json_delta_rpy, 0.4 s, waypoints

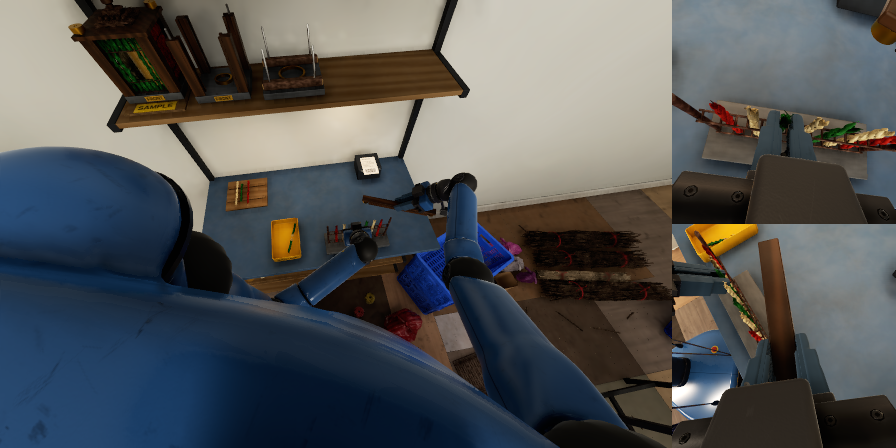R 626 7 220, -13 69 -71, 98 18 0, 24. L 498 140 148, 60 38 -71, 54 -84 0, 10. Base. Camera 91 27 919, 45 20 -87, 41 -91 0

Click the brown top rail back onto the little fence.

{"right": {"position": {"x": -2.6, "y": 2.5, "z": 0.4}, "rotation": {"roll": 0.0, "pitch": 0.0, "yaw": 0.5}, "grip": 0.00}, "left": {"position": {"x": -1.2, "y": -0.7, "z": -0.1}, "grip": 0.24}, "base": {"forward": -0.1, "left": -0.1, "turn_left": 0.0}}
